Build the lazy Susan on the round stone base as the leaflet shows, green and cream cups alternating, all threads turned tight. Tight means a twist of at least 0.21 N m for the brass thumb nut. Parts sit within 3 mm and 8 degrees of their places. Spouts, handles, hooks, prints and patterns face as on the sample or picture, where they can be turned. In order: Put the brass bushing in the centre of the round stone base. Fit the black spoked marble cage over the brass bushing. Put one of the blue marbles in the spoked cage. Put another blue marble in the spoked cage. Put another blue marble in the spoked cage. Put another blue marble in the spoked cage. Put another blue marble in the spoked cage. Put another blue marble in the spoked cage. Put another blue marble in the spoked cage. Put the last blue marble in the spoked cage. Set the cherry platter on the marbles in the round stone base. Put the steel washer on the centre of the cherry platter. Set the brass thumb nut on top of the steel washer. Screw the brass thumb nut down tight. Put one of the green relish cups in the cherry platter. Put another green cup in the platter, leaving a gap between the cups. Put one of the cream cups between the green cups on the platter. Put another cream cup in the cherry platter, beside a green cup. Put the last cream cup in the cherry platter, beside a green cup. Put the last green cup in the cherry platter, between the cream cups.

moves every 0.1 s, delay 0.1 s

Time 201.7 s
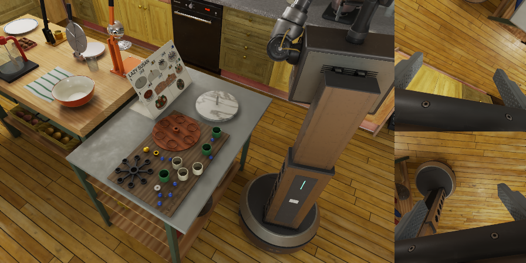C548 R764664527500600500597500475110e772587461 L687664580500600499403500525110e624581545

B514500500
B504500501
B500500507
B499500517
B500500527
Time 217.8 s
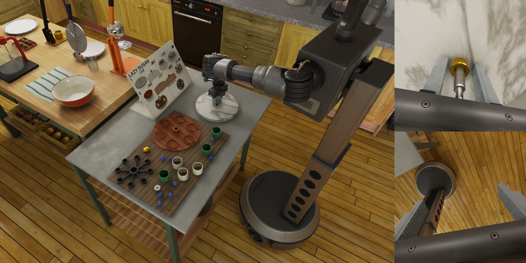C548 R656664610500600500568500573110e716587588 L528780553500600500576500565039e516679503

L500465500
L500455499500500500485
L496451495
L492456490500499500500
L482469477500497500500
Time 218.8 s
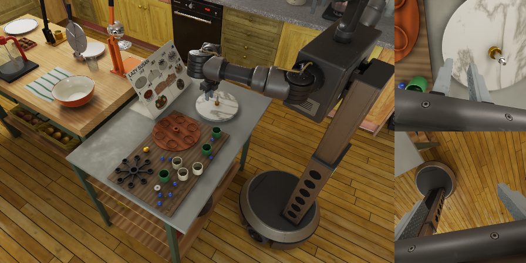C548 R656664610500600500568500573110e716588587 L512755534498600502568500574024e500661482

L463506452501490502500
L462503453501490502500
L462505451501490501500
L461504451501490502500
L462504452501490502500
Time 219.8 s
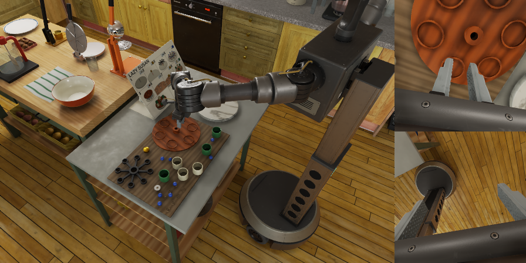C548 R656664610500600500568500573110e716587588 L475759488491600504540500592024e492662434

L462503451501490502500
L462504452501490503500
L462504452500490503500
L462503453500490503500
L462503452500490502500
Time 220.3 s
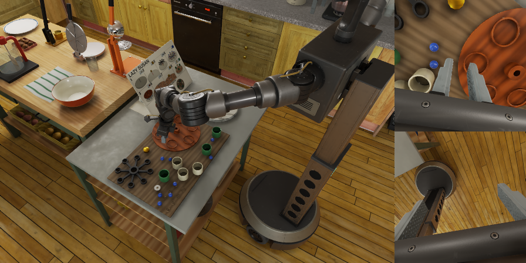C548 R656664610500600500568500573110e716587587 L456761465487599503523500597024e495663419

L463504452500490502500e503501490
L462505452500490502500e503502495
L463506454500491503500e500504500
L468511459500493502500e500509505
L474515467500495502500e498514509
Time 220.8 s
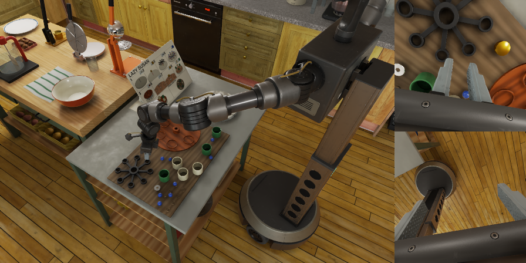C548 R656664610500600500568500573110e716587587 L437764442484599501507500600024e496664415

L485518481
L493516492
L499510499
hold
hold
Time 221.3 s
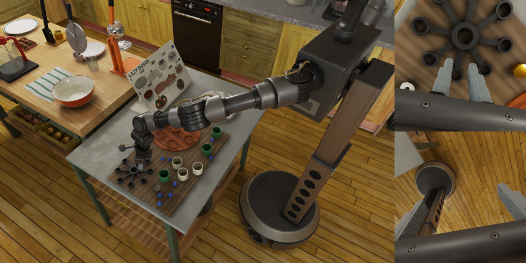C548 R656664610500600500568500573110e716587587 L432770435483598501504500600024e496670419

hold
hold
L500507501
L500514501
L500522501500499500500
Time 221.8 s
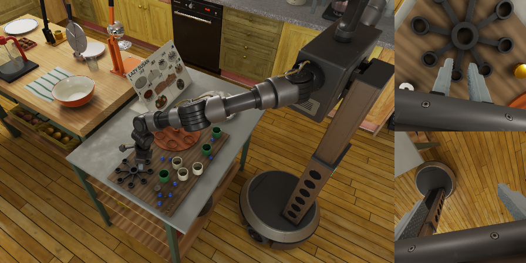C548 R656664610500600500568500573110e716587587 L432772435482598501504500600024e496671419

L500524500
L501522500
L500516500
L500510500500500500500
L500507500
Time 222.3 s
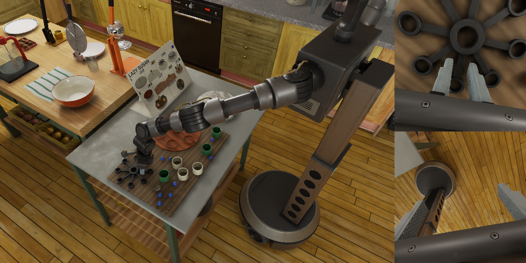C548 R656664610500600500568500573110e716587587 L432782435482598501503500600024e496678424

hold
hold
L500500500
L500500500500500500483
hold
hold
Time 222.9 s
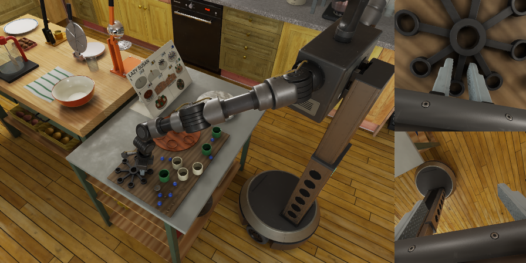C548 R656664610500600500568500573110e716587587 L432783435483598501503500600019e496680425

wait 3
L500500500500500500497
L500500500500500500497
L500500500500500500497
hold
hold
L500491500
L501481501
L503467503
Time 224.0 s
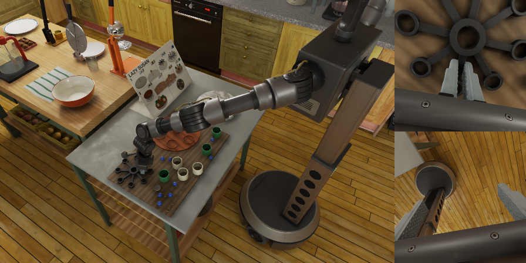C548 R656664610500600500568500573110e716587587 L432782435483599501503500600009e496679425

L509461508500501500500
L519463520500502500500
L530472533500504500500
L538483542500505500500
L541490545500506500500
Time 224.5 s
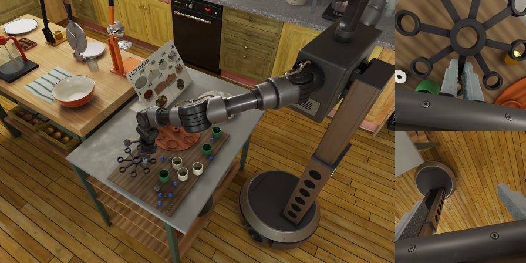C548 R656664610500600500568500573110e716587587 L439767442483598501506500600009e497667415

L542494547500506499500e498493504
L542495547500506500500e496493510
L543495547500507500500
L543495546500507500500
L542494546501506499500
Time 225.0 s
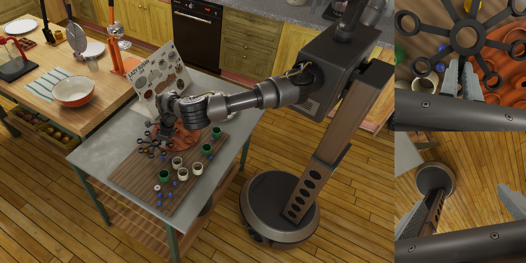C548 R656664610500600500568500573110e716588587 L459763464482598502516501599009e496663416

L542494546501506499500
L542494546500506499500
L543494547500506500500
L543494547500506500500e494498542
L543494547500507500500
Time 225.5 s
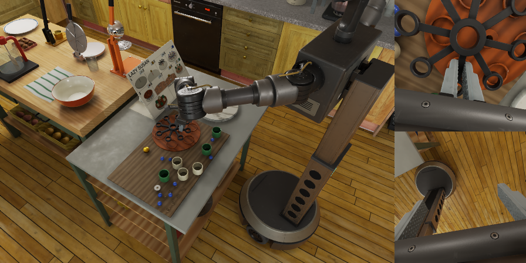C548 R656664610500600500568500573110e716588587 L479760486483598504526500597009e493664429

L542494546500507500500
L542494546500506500500
L542494546500506500500
L542494546500506500500e506499555
L542494546500507500500e509492557
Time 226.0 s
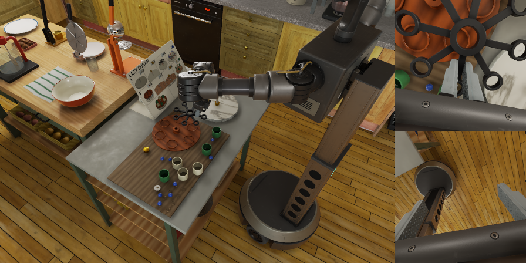C548 R656664610500600500568500573110e716587587 L500758509484598506536500593009e492664453

L543494547500507500500e513485561
L542494546500506500500e518488560
L542494546500506500500e521492557
L542494546501506500500e525489556
L541497544501506500500e528490553
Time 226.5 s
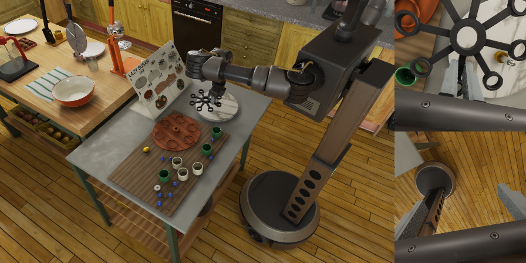C548 R656664610500600500568500573110e716587587 L521755531485598508546500589009e500660482

L534502537501504500500
L527510528500503500500
L515515516
L506516507
L500511500
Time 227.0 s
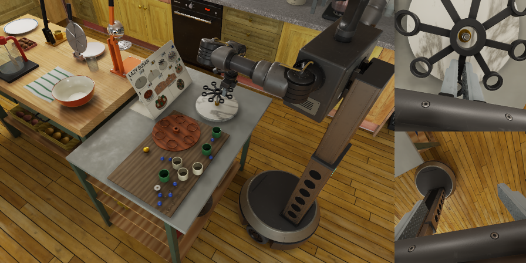C548 R656664610500600500568500573110e716587587 L537758547485598509552500585009e512660501

hold
hold
hold
hold
L500507500
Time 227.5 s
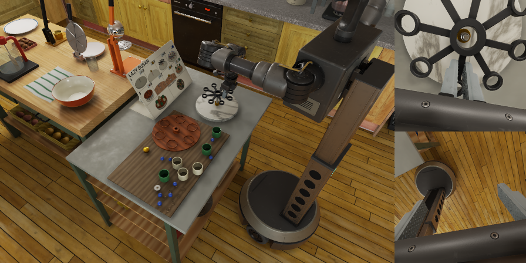C548 R656664610500600500568500573110e716587587 L537760547485598509552500585009e512663501

L500516500
L500526499
L500530500
L500527499
L500519500
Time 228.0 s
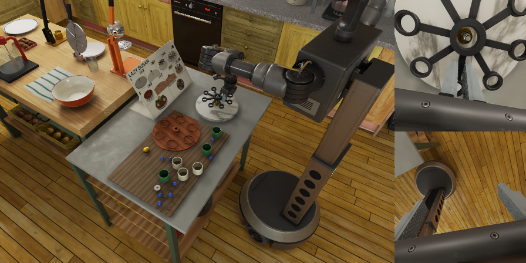C548 R656664610500600500568500573110e716587587 L537769547485599509552500585009e513669502

L500509500
hold
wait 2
L499499500
hold
L499499500
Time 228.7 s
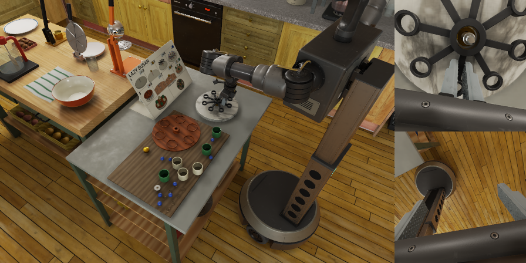C548 R656664610500600500568500573110e716587587 L537774547485598509552500585009e514673502

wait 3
L500501500
L500502500
L500504500
L500504500
L500505500
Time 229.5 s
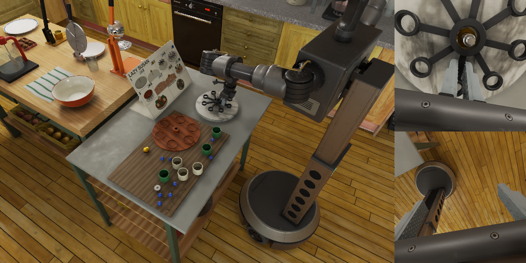C548 R656664610500600500568500573110e716587587 L536775548485598509552500585009e514674502

L500499500
L500499499
hold
hold
hold
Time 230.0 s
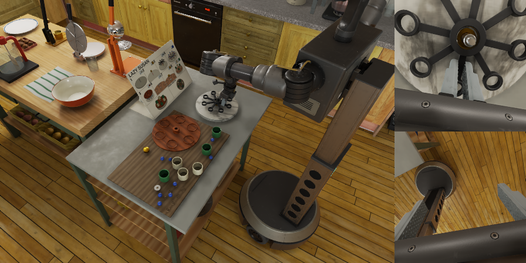C548 R656664610500600500568500573110e716587587 L536775547485598509552500585009e514674502

hold
hold
hold
L500499500500499500500
L500501500
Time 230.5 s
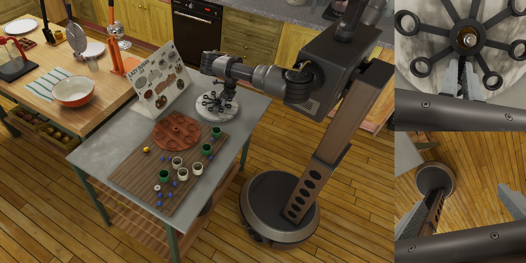C548 R656664610500600500568500573110e716587587 L536775547485598509552500585009e514674502

L500503500
L500505500
L500499500
hold
hold
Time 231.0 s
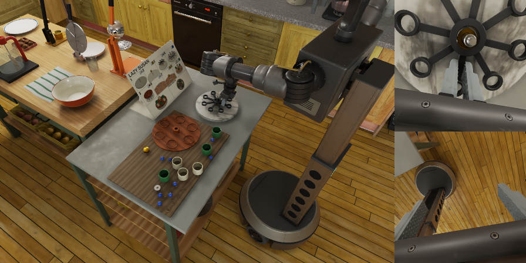C548 R657664610500600500568500573110e716587587 L537775547485598509551500586009e514674502

hold
hold
hold
L501500499
L500502500
